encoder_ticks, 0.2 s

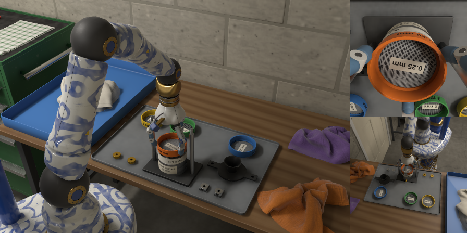R joints -5 18 12 116 -6 47 -63, 443 103 118, 0 -1 -100, 11 99 -1, 87, tips 0 -54 147, 44 25 146, -44 24 146. Torso joints 498. Base. Camera -129 -690 912, 49 65 -58, 79 -61 -3
1988,2256,2182,3366,1982,2578,1328,87,0,-54,147,44,25,146,-44,24,146,498,0,0,2048

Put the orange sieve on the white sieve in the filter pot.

1985,2266,2181,3372,1978,2562,1333,73,0,-44,146,28,16,144,-27,17,144,498,0,0,2048
